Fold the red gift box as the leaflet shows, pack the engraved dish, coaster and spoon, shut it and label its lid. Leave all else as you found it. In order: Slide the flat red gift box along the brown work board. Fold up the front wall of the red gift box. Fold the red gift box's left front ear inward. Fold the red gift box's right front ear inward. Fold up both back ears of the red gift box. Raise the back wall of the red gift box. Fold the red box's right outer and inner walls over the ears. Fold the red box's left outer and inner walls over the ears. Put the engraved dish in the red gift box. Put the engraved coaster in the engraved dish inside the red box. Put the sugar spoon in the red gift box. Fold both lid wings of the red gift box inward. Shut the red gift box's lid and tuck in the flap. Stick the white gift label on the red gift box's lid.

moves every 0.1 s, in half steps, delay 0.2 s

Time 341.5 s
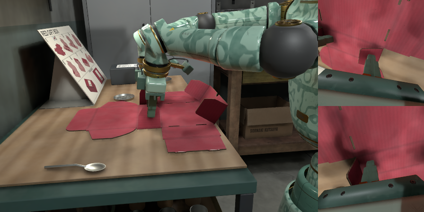C519 R493569465500600493505493400000e543506520 L492562424485596525505526404000e553513359

R555430482508500501500 L503486462490502493500
R557440484508500499500 L501476486481502489500
R539462491 L500468500477502486500
R516484497 L502466500477500486500
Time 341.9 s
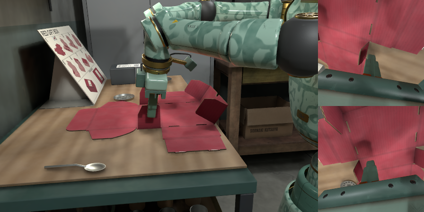C519 R503553461499600499505499400000e544494522 L493558414488597521505522403000e554509357

L500468498477500486500
L500470500479502489500
L500478502486502493500
L502490500494500498500
